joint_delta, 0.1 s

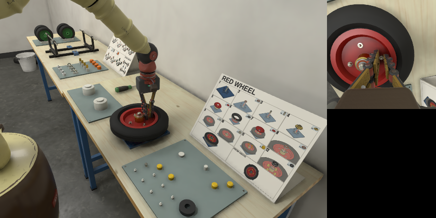R joints -27 24 26 86 0 43 -74, 572 281 65, 0 0 -100, 98 19 0, 12. Torso joints 235. Base. Camera 461 -579 612, 18 84 -52, 98 -19 3

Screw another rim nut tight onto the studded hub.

R500501499499501503501488 B500500500
